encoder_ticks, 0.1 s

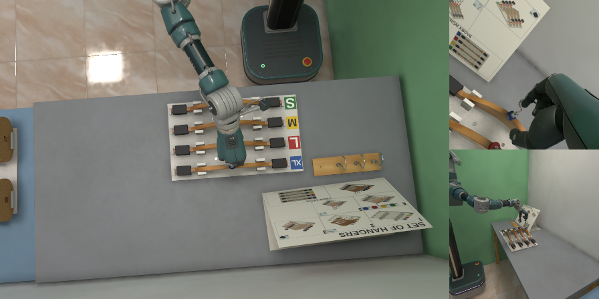R joints 64 59 -68 86 63 -53 24, 639 -310 978, 0 0 -100, 100 10 0, 23, tips 15 20 124, 15 73 125, 7 44 74, -10 40 66, -21 39 60. Torso joints 768. Base. Camera 782 -352 2119, -13 1 -99, 9 100 -1
2777,2719,1269,3024,2763,1440,2318,23,15,20,124,15,73,125,7,44,74,-10,40,66,-21,39,60,768,0,0,2048

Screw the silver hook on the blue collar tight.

2788,2694,1281,2929,2891,1462,2092,23,15,20,124,15,73,126,7,44,74,-10,40,66,-21,39,60,768,0,0,2048
